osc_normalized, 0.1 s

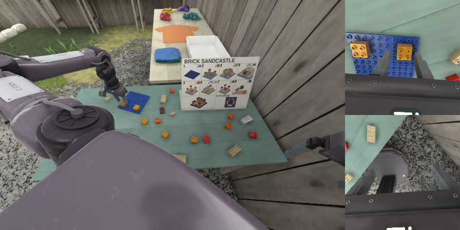R 390 -210 268, 0 0 -100, 0 -100 0, 110. L 282 597 51, 0 0 -100, -33 95 -1, 45. Base. Head 39 55. Camera 109 48 597, 44 36 -83, 63 -78 0

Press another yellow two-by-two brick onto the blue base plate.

[0.000, 0.000, 0.000, 0.000, 0.000, 0.000, -1.00, 0.007, -0.133, 0.017, -0.001, -0.001, -0.181, 0.18, 0.000, 0.000, 0.000, 0.000, 0.000]
